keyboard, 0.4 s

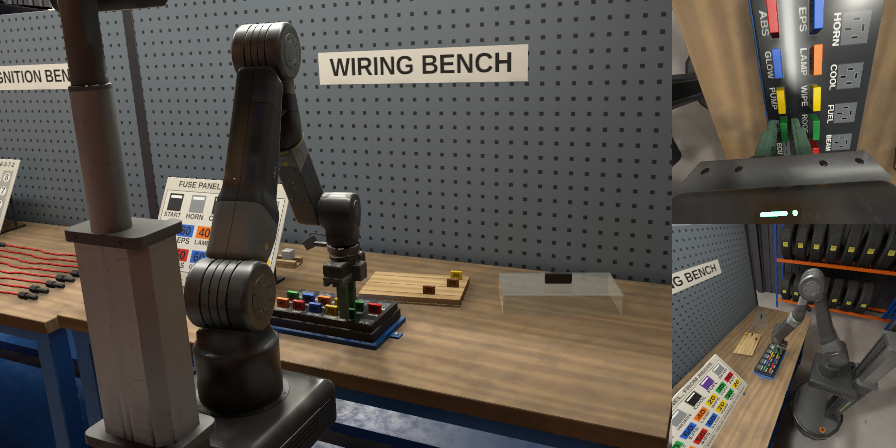R -11 593 1404, 0 100 0, 48 0 88, 20. Base. Camera 659, -2 27 96, 100 6 0

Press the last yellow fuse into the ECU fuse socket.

> d4 r22 w4 x1
